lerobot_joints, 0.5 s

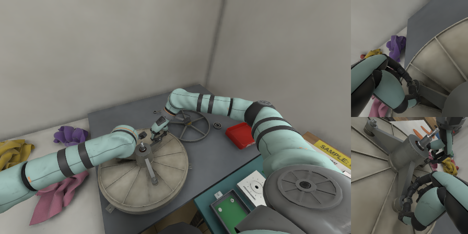R joints 58 61 -57 93 127 -73 -37, 477 -189 68, 0 -1 -100, 0 100 -1, 2, tips 14 28 89, 18 48 92, 6 37 55. L joints 75 20 -73 95 88 -134 163, 475 -6 69, 0 -1 -100, -87 -50 0, 2, tips 15 -28 90, 15 -48 91, 5 -37 53. Torso joints 277. Base. Head -30 38. Camera 116 -44 560, 62 -39 -68, -49 -87 5
{"right_j1.pos": 57.6, "right_j2.pos": 60.7, "right_j3.pos": -57.0, "right_j4.pos": 92.9, "right_j5.pos": 127.3, "right_j6.pos": -72.9, "right_j7.pos": -37.0, "right_grip.pos": 2, "right_thumb_x.pos": 14.3, "right_thumb_y.pos": 27.8, "right_thumb_z.pos": 89.1, "right_index_x.pos": 18.2, "right_index_y.pos": 47.7, "right_index_z.pos": 91.8, "right_middle_x.pos": 5.7, "right_middle_y.pos": 36.6, "right_middle_z.pos": 55.3, "left_j1.pos": 75.3, "left_j2.pos": 19.9, "left_j3.pos": -73.2, "left_j4.pos": 94.9, "left_j5.pos": 87.5, "left_j6.pos": -133.8, "left_j7.pos": 163.0, "left_grip.pos": 3, "left_thumb_x.pos": 14.8, "left_thumb_y.pos": -28.0, "left_thumb_z.pos": 89.7, "left_index_x.pos": 15.3, "left_index_y.pos": -48.4, "left_index_z.pos": 91.3, "left_middle_x.pos": 5.3, "left_middle_y.pos": -37.1, "left_middle_z.pos": 53.1, "t1.pos": 276.6, "forward.pos": 0.0, "left.pos": 0.0, "turn_left.pos": 0.0, "pan.pos": -29.6, "tilt.pos": 38.1}

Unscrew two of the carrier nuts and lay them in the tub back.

{"right_j1.pos": 58.3, "right_j2.pos": 59.7, "right_j3.pos": -56.5, "right_j4.pos": 90.8, "right_j5.pos": 130.8, "right_j6.pos": -76.7, "right_j7.pos": -41.0, "right_grip.pos": 0, "right_thumb_x.pos": 16.2, "right_thumb_y.pos": 32.5, "right_thumb_z.pos": 87.2, "right_index_x.pos": 17.0, "right_index_y.pos": 39.1, "right_index_z.pos": 87.0, "right_middle_x.pos": 5.8, "right_middle_y.pos": 37.6, "right_middle_z.pos": 52.5, "left_j1.pos": 77.3, "left_j2.pos": 18.8, "left_j3.pos": -74.4, "left_j4.pos": 93.0, "left_j5.pos": 92.5, "left_j6.pos": -137.1, "left_j7.pos": 169.8, "left_grip.pos": 0, "left_thumb_x.pos": 15.3, "left_thumb_y.pos": -35.2, "left_thumb_z.pos": 85.8, "left_index_x.pos": 16.5, "left_index_y.pos": -40.7, "left_index_z.pos": 87.3, "left_middle_x.pos": 5.4, "left_middle_y.pos": -37.3, "left_middle_z.pos": 52.7, "t1.pos": 276.2, "forward.pos": 0.0, "left.pos": 0.0, "turn_left.pos": 0.0, "pan.pos": -29.7, "tilt.pos": 38.1}
